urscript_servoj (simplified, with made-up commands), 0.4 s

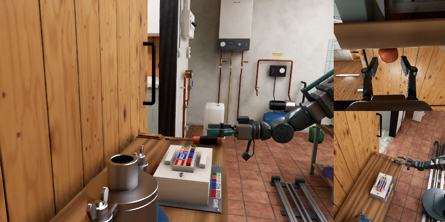R joints -1 50 16 16 1 37 -1, 655 6 54, 100 0 -6, 0 100 0, 58. Torso joints 691. Camera 629 918 309, 19 -96 -21, -98 -20 2
servoj([-0.0158, 0.8780, 0.016, 0.016, 0.0233, 0.6372, -0.0196])
rq_move(101)
set_torso([0.691])

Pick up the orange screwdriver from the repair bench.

servoj([-0.0171, 0.8601, 0.019, 0.019, 0.0262, 0.6568, -0.0222])
